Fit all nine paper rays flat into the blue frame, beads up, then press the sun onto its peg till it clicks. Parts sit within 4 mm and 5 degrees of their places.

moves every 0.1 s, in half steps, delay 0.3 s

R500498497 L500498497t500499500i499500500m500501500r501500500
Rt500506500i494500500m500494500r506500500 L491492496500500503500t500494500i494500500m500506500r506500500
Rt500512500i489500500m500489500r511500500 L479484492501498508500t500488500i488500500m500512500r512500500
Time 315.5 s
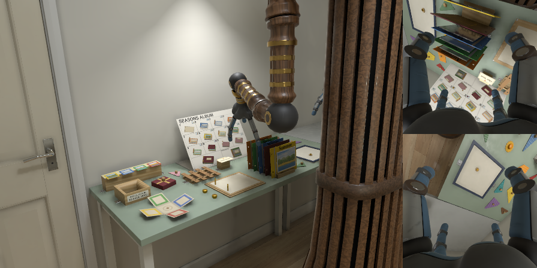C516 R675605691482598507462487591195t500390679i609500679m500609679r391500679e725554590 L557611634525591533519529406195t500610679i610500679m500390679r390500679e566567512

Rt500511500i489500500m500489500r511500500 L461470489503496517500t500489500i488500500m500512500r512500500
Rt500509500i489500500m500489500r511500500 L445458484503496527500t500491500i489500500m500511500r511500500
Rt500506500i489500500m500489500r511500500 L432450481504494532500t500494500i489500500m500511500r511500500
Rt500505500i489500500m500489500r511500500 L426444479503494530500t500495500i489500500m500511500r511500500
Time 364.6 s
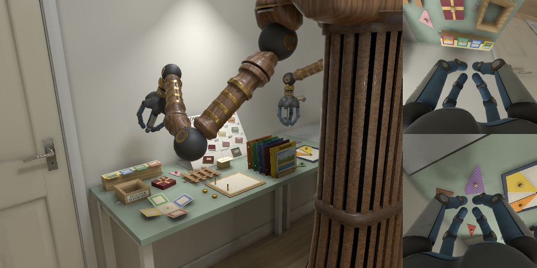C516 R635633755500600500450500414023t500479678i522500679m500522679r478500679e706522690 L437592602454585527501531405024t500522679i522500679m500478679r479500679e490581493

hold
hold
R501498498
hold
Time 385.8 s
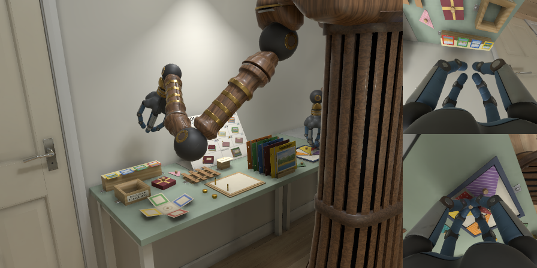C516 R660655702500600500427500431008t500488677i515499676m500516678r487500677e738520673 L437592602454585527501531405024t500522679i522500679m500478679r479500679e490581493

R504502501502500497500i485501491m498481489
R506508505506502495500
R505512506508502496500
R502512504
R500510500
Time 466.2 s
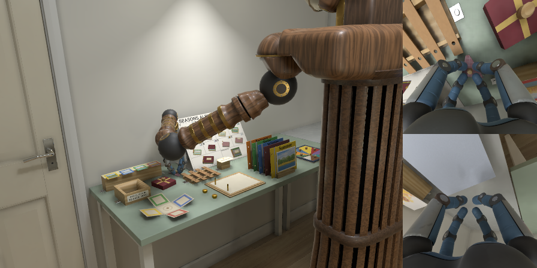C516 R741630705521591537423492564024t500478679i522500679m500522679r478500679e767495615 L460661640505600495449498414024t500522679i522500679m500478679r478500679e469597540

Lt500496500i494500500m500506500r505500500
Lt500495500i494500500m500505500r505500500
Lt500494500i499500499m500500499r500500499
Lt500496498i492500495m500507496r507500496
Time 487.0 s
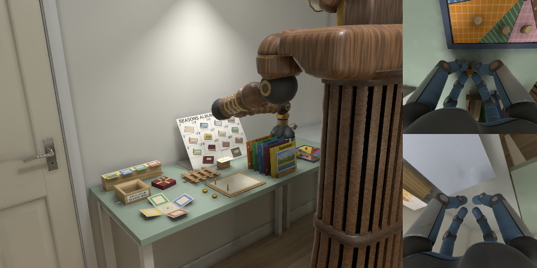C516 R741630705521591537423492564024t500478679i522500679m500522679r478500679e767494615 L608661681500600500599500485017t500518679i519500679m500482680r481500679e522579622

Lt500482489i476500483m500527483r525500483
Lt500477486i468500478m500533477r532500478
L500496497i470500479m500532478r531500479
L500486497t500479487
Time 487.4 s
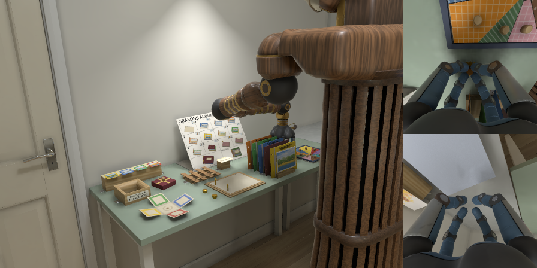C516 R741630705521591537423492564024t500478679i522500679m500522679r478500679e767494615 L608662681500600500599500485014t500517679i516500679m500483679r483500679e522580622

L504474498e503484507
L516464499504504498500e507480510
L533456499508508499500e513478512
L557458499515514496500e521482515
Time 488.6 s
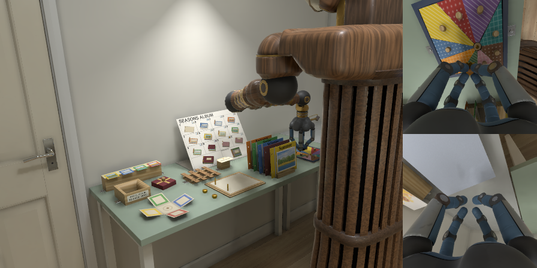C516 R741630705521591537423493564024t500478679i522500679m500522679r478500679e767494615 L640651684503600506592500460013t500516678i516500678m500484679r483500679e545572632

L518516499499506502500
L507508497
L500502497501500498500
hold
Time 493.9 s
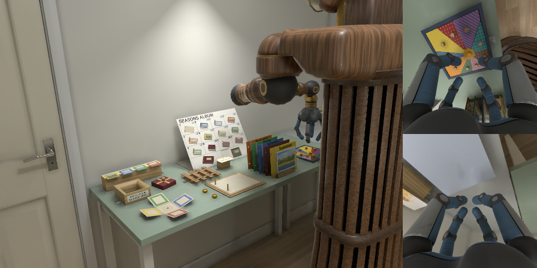C516 R741630705521591537423492564024t500478679i522500679m500522679r478500679e767494615 L645632679506599514589501453062t500541679i540500679m500459679r460500679e540562633

L477412471516500492500e455466490
L477412471516500492500e457468488
L477416471513500492500e464468489
L480428476512500494500e474470491
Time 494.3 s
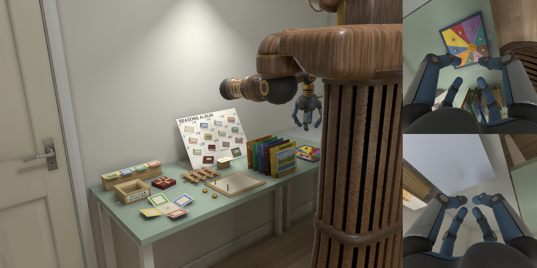C516 R741630705521591537423492564024t500478679i522500679m500522679r478500679e767494615 L640612674512596527589501454062t500541679i540500679m500459679r460500679e528554630

L484442481511500495500e479478492
L488458486507500497500e486484495
L493472490504500498500e492488497
L496488492
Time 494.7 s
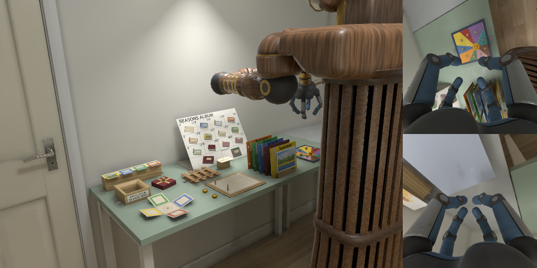C516 R741630705521591537423492564024t500478679i522500679m500522679r478500679e767494615 L635595668518591537589501454062t500541679i540500679m500459679r460500679e520548628

hold
L500498497
hold
hold
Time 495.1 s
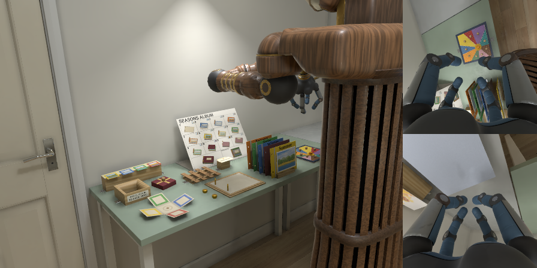C516 R741630705521591537423492564024t500478679i522500679m500522679r478500679e767494615 L634589667519590540589501454062t500541679i540500679m500459679r460500679e519546627

hold
hold
hold
hold
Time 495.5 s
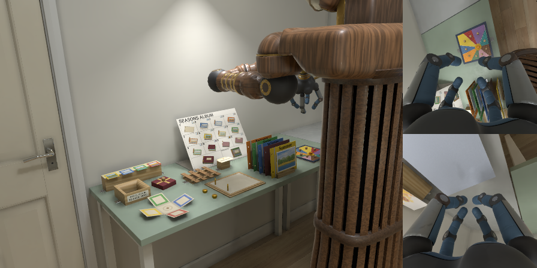C516 R741630705521591537423492564024t500478679i522500679m500522679r478500679e767494615 L634589667519590539589502454062t500541679i540500679m500459679r460500679e519546627

hold
hold
hold
hold
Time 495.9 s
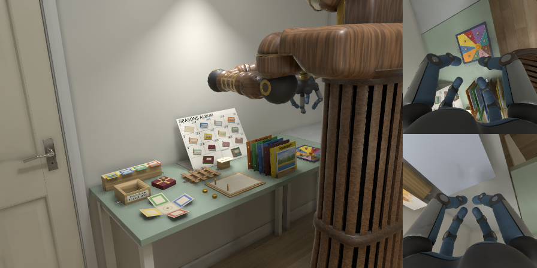C516 R741630705521591537423492564024t500478679i522500679m500522679r478500679e767494615 L634589667519590539589502454062t500541679i540500679m500459679r460500679e519546627

hold
hold
hold
hold
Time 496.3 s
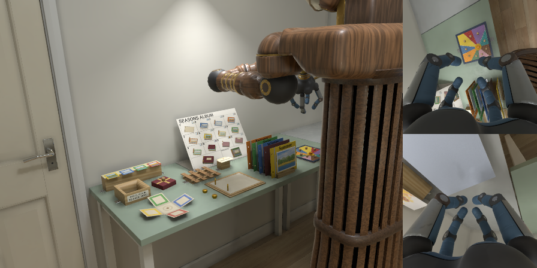C516 R741630705521591537423492564024t500478679i522500679m500522679r478500679e767494615 L634589667519590539589502454062t500541679i540500679m500459679r460500679e519546627

done
